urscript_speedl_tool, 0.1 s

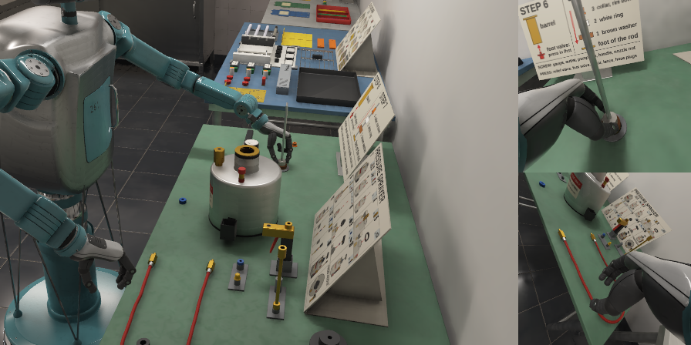R -268 754 861, 0 100 0, 91 0 42, 40, tips 15 19 124, 23 74 125, 6 74 125. L 134 837 1635, 16 87 -46, -97 5 -25, 13, tips 17 -25 124, 15 -63 126, 7 -44 67. Base. Camera 868, 3 48 88, 100 -6 0

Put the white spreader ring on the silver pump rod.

speedl(in_tool([0.000, 0.000, 0.000, 0.00, 0.00, 0.00]), a=5) # right
rq_move(149) # right
set_thumb([0.000, 0.000, 0.000]) # right
set_index([0.000, 0.000, 0.000]) # right
set_middle([0.000, 0.000, 0.000]) # right
speedl(in_tool([0.000, 0.000, 0.000, 0.00, 0.00, 0.00]), a=5) # left
rq_move(218) # left
set_thumb([-0.010, 0.011, 0.001]) # left
set_index([0.000, -0.022, 0.001]) # left
set_middle([0.000, 0.000, 0.000]) # left
set_base([0.000, 0.000, 0.00])
